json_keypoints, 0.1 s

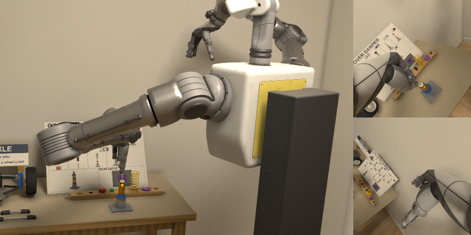R 525 -203 583, 0 0 -100, 100 0 0, 104, tips 9 -10 133, 25 112 135, 7 113 135, -11 113 131. L 555 127 161, -1 -1 -100, -74 67 0, 0, tips 17 -40 134, 18 -58 136, 7 -47 74, -11 -45 66. Base. Camera -839 1092 734, 74 -64 -21, -65 -76 6
{"right": {"points": [525.3, -203.1, 703.5, 463.2, -203.1, 583.6, 586.9, -203.1, 583.4], "thumb": [8.8, -10.0, 133.1], "index": [24.9, 112.3, 134.9], "middle": [6.5, 112.7, 135.3], "ring": [-11.4, 113.1, 131.3]}, "left": {"points": [555.8, 128.5, 281.2, 547.1, 134.0, 161.2, 562.0, 120.6, 161.2], "thumb": [16.8, -40.1, 134.3], "index": [18.1, -58.1, 135.7], "middle": [6.8, -47.0, 74.2], "ring": [-10.8, -44.6, 65.8]}, "base": [0.0, 0.0, 0.000]}

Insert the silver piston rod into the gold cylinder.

{"right": {"points": [525.6, -203.3, 703.4, 463.4, -203.3, 583.6, 587.1, -203.3, 583.2], "thumb": [8.8, -9.9, 133.1]}, "left": {"points": [555.9, 128.6, 274.7, 547.3, 134.1, 154.7, 562.2, 120.7, 154.7], "thumb": [17.7, -45.3, 132.5], "index": [18.9, -52.9, 133.9], "middle": [6.8, -47.0, 74.1], "ring": [-10.8, -44.6, 65.7]}, "base": [0.2, 0.0, 0.000]}
